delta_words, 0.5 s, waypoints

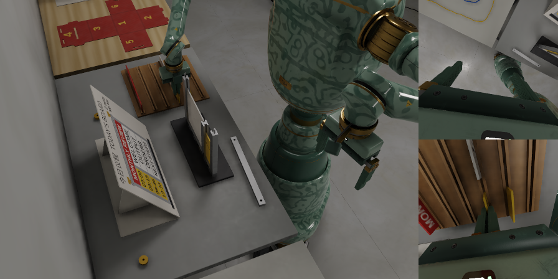R -132 1118 1182, 0 100 0, 93 0 36, 3. L 283 716 525, 0 100 -1, -55 0 84, 110. Base. Camera 1155, 0 77 64, 100 0 0

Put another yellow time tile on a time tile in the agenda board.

R up 75 near 1 close 3 L right 0 B500500500
